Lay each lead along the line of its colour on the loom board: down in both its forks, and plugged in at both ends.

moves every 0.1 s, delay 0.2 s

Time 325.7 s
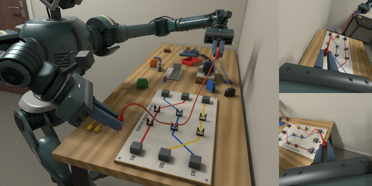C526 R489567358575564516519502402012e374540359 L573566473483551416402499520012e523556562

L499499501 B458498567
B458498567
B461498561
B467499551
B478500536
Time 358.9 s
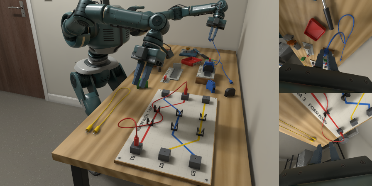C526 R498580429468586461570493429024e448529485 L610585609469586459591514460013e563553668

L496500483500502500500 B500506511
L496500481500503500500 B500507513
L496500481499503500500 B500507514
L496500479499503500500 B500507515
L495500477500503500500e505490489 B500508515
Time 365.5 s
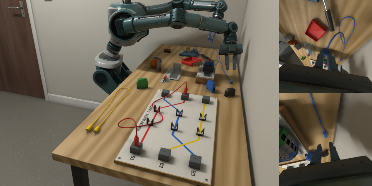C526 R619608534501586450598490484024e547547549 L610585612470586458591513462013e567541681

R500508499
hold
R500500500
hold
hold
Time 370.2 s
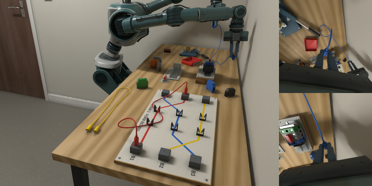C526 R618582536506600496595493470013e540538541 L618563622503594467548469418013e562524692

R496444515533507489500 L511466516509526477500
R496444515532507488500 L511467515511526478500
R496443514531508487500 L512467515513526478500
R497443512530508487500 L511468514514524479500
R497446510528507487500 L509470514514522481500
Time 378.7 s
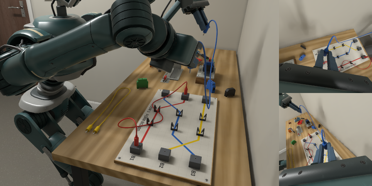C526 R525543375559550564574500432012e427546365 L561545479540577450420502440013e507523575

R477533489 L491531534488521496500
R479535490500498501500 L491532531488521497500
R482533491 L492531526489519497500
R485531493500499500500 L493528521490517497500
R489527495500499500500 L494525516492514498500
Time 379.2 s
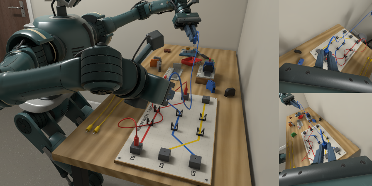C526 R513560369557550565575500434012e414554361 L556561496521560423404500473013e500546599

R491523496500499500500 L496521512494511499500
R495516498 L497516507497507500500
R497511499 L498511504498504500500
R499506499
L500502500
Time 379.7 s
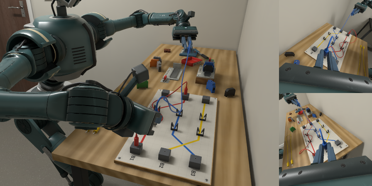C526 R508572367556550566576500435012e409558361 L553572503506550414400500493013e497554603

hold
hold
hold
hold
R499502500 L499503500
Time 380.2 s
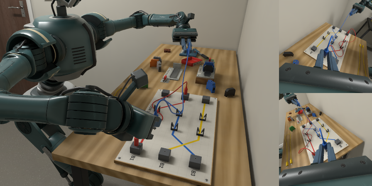C526 R508573367556550566576500435012e409558361 L553573503505550413400500494013e497555603

R498504499 L498506500
R496508498 L497512500e497501503
R494512498 L496516500e497502503
R494516498 L496519500e497503503
R497519498 L497522500500501500500
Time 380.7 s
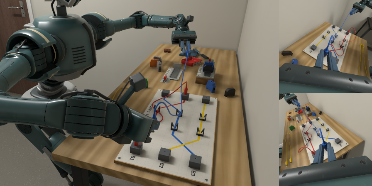C526 R506576366556550566576500435012e408558361 L552578503505550414400500494013e497555604

R501521497 L502523500
R506524495 L507525500
R511524493 L513524499
R515524491e519503501 L517524498
R516524490 L519524498
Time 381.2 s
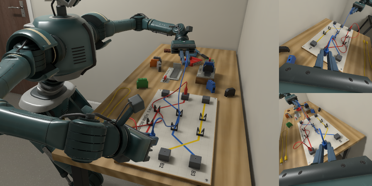C526 R507587365556550566576500435012e408561361 L553589503505550413400500495013e497558604

R517523489 L520524499
R517524489 L520523499
R517522490 L519522498
R518516495 L514516495
R519508502 L506508491
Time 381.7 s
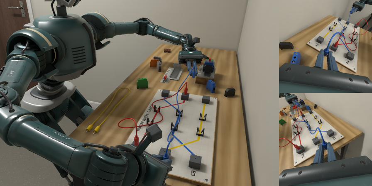C526 R517600359556550566576500435012e423565363 L564603502504550414400500495013e504564596

R521498510 L493498488
R521490516 L481491485
R520487520 L471487485
R518488520 L465488486e492488511
R517491519 L462491488500500500500
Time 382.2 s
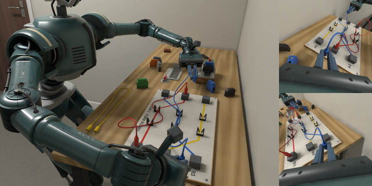C526 R528599364556550566576500435012e432565366 L559601495505550414400500494013e504563596

R516493518 L462494489
R515497518 L461498490
R514501517 L461502490500500500500
R512509513 L465509492
R510514512 L471514493
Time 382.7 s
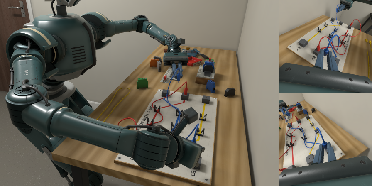C526 R536597374556550566576500435012e436565367 L539599489505550414400500494013e499559601

R506515508 L481515496
R503512505 L489512498
R501507502 L495507499
hold
hold
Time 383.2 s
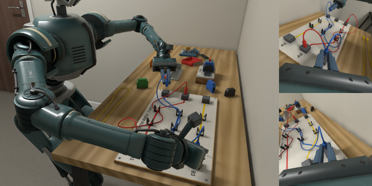C526 R539603378556550566576500435012e439567368 L529605487505550413400500494013e498560602

hold
R500501499 L500501501
R500503499 L499503501
R500505499 L499504501
R500506499 L499505501
R500505499 L500505501
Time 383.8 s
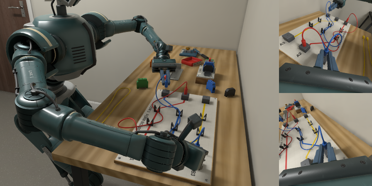C526 R539604377556550566576500435012e439568369 L529606487505550413400500494013e498560602

R500505500 L500505500
R500505500 L500505500
R500505500 L500505500
R500506500 L500505500501500500500
R499506500 L500506500
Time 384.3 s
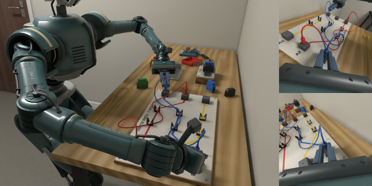C526 R539606377557550566576500435012e439569369 L528608487505549413400500494013e498561602

R499506500 L500507500
R499507500 L500506500
R499508500 L500506500
R499509500 L501507500
R499507500 L501507500
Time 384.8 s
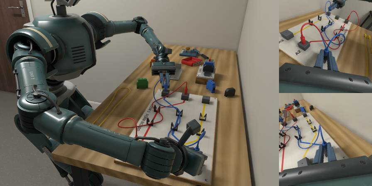C526 R539607377557549566576499434012e439570369 L528609487505550413400501494013e498562602

R500501500500500501500 L501500500
hold
L500500500500500500500
hold
hold
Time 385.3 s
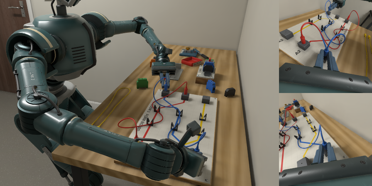C526 R539607377557549566575500434012e439570369 L528610487505550414400500494013e498562602

hold
R499505500499500501500 L500505500501500500500
R498510501 L500509500
R498514501 L499513501
R498518501 L499516501
R498520501 L499518501
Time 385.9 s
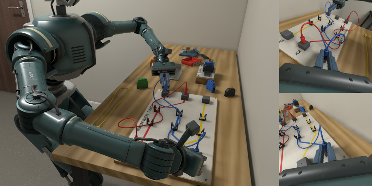C526 R539608377559548565575498434012e439571369 L528610487506549413400502494013e498562602

R498521501 L499517501
R498520501
hold
hold
R498514501 L499510501
R498509501 L500506501
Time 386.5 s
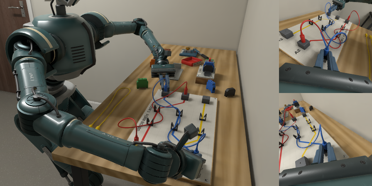C526 R539609377559547566575498434012e439572369 L528612487506548412400502494013e498564602

R499506500 L500503501
R499503500 L500500501
R499502500 L500499501
R499501500
hold
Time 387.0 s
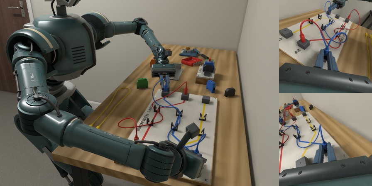C526 R539609377558549565575499434012e439571369 L528612487505550413400501494013e499563602

hold
L500500500
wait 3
R499501500500499501518 L500500500500500500517
hold
hold
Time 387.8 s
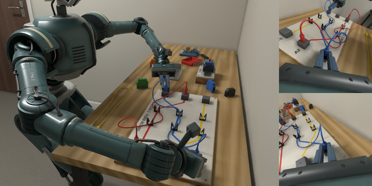C526 R539609377557550565576500435014e439571369 L528612487505550414400500494018e499562602

hold
hold
hold
R500499500 L500497501500500500488
R499497499 L500489503
R497495497 L499478505501502500500
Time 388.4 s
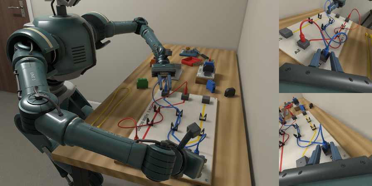C526 R539609377556550566576500435030e440571369 L528612487505550414400500494030e499562602

R495491494 L498467506504507500500
R494488492 L498461503507514499500
R493486492 L498461498511522498500
R493485493 L497466492515528497500
R494484493 L498474486516531496500
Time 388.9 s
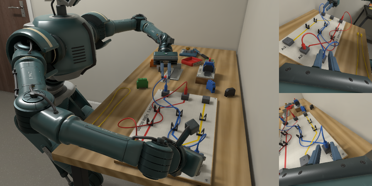C526 R536604374556550566576500435030e437568368 L528595489490559420401501514018e500557600

R494484493 L499482481516531494500e534477444
R495485494 L501489476515532492500e530477438
R495484494 L503495473514532490500
R496483494 L504501470513532489500
R496483495 L505505468511532487500
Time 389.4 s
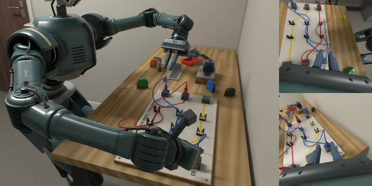C526 R533595371556550566576500435030e435565366 L529585478462581455425501566018e517546570

R496483496 L507508467509531485500
R496484496 L508511466508531484500
R498483497 L508514466506531484500
R498484497 L509517466504532483500
R498484498 L509520469501531483500
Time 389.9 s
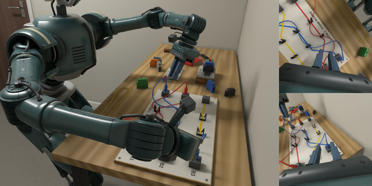C526 R532587369556550566576500435030e433562366 L532589463468594489469501595018e520542541

R498484498 L509522471499530483500
R499483498 L508526475498527485500
R499484498 L507528480498521488500
R500488499 L504530486498513492500
R500492500 L502526492499506496500e499509494
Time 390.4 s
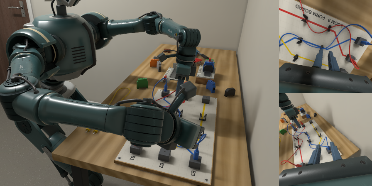C526 R531578368556550566576500435030e433559366 L537600448495600501523500597018e515544518

L501519497e499505498
L500510499
L500504500499500500500
L500501500
hold
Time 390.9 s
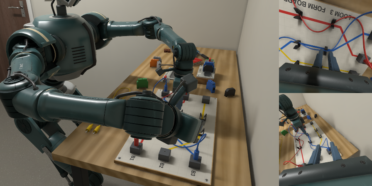C526 R530576367556550566576500435030e434557366 L538611445500600500532500595018e514548515

R500500500
L500502500
L500509499
L499514499
L499513499
L500510500
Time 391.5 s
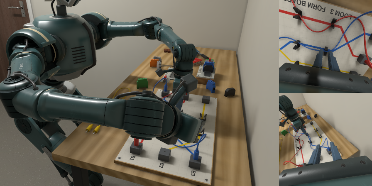C526 R530576368556550566576500435030e434557366 L538613444500600500532500595018e514550515

L500509500
L500508500
L500506500
L500503500
L500502500
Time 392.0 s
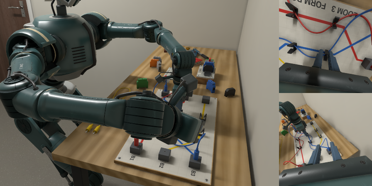C526 R531576367556550566576500435030e434557366 L538618444500600500532500595018e514553515

L500497500
L500489500
L500477500
L500463500
L500462500
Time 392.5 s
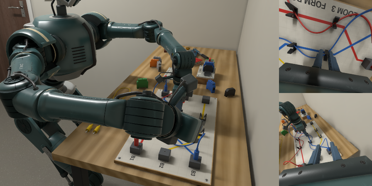C526 R531576367556550566576500435030e434557366 L538615444500600500532500595018e514550515

L500477500
hold
hold
hold
R495499504500501503493 L500492500500500500504
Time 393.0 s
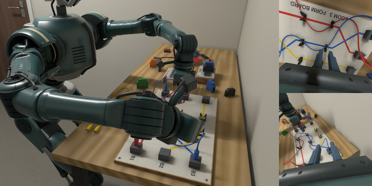C526 R531576367556550566576500435030e434557366 L538603444500600500532500595018e514545515

R490499510500501507500 L499482500
R481497518500502512500 L497468501500499500500
R475496524501503517500 L495459501500496501500
R471497526500504519500e478488495 L494457501499487501500
R471497527500503519500e481486497 L492462500499479502500
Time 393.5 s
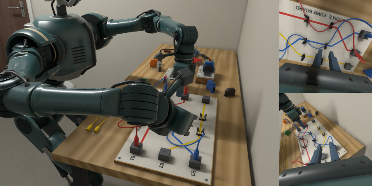C526 R523575374549559564573513433023e427555364 L537591444500600500529500596022e512540516

R474497524499503517500e487490498 L491471501499472503500
R478497521499503516500 L491477500498466504500
R480497519499504514500 L491483501498464504500
R479497519499504514500 L490486501499463505500
R479497519498504514500 L488488501499463506500e499488509
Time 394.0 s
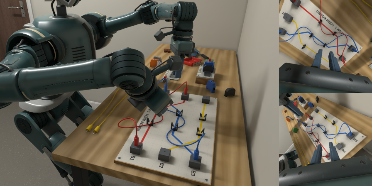C526 R510573387533572560561533428023e419550363 L532576445496600495477504597022e511532518

R480496519498504513500 L487489500499463506500
R479496519498504513500 L487492501500463506500
R479497518498504513500 L487493500500463507500
R480497518497504513500 L486495500500463507500
R480497519497504513500 L485497501501463508500
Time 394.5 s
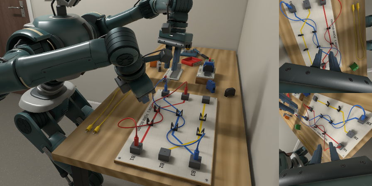C526 R500572396520580556547542423023e417548362 L526571445491599489424501566022e510527522

R479496520496505513500 L484499502501464508500
R479497519496505513500 L484500501501464509500
R479496518496505513500e500490502 L484500501502463509500e498489511
R480496518496505512500 L483502501502464510500e497489510
R480496519495505512500 L483503501502464510500
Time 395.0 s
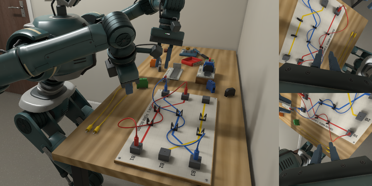C526 R488570407503587548527546415023e416544363 L517570445486597481401485497022e510522529

R479497519495505512500 L483504501503464511500
R479496518495505512500 L482504501504464511500
R479496518494505512500 L481505501504465512500
R480496519494506511500 L482505501504465512500
R480496519494506511500 L482506502504465512500
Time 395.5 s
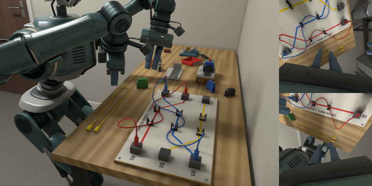C526 R478568416490591541511542410023e418540364 L508572446482595476424471442022e509518533

R479496518494505511500 L481506501504465512500e492486507
R479496518493505511500 L481507501505466513500e491486505
R479496518492506511500 L482507502505466514500
R480495518492506510500e508485507 L482506502506466515500
R480495518492506510500e508484508 L482505501506466515500
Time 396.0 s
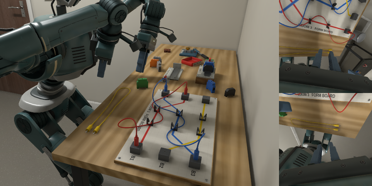C526 R465566427473592530492529405023e422534367 L498576447477592469488466407022e505511537

R480495518492505510500e509484508 L481506501506466515500
R480496518492505510500 L481506501507467515500
R480495518492505509500 L482504501507467516500
R480496518492505509500 L483503501507469516500
R482496516492505508500 L485503502506472515500
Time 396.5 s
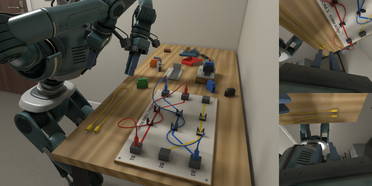C526 R455563436460589519479511403023e427526371 L488579447473589463554482418022e499504538

R487497512494504506500 L489502501505478511500
R491498508496503504500 L492501501504485508500
R495499504 L496500500502493504500
R499499502500500501500
hold
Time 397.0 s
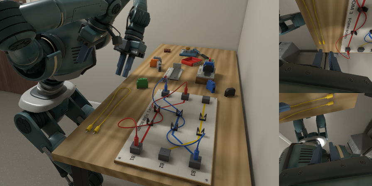C526 R448562442452587513472499404023e430521375 L483580448471587460581500441022e495501538

hold
hold
B498497503
B495492509
B491486515
B487480521
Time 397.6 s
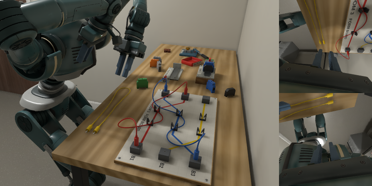C526 R448562442452587513473499404023e431521375 L483580448471587460581500441022e495501538

B484475526
B481471531
B480467534
B478464537
B478463538
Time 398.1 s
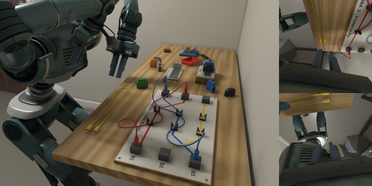C526 R442562436451587509482500402023e430521366 L475580445475587457586500449022e477501535

B477463539
B477463539
B478465537
B480467535
B482471531
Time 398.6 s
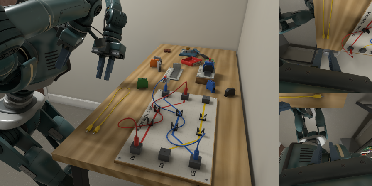C526 R433562425450587502496500400023e432521354 L465580439481587454592500462022e453501529

B484475527
B487480521
B491485516
B494491510
hold
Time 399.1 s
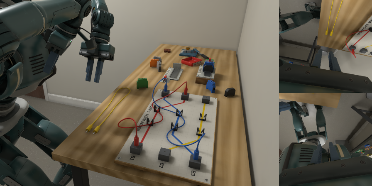C526 R427562417450587497506500400023e433521347 L458580434486587452596500471022e439501523

hold
hold
hold
hold
L499505499
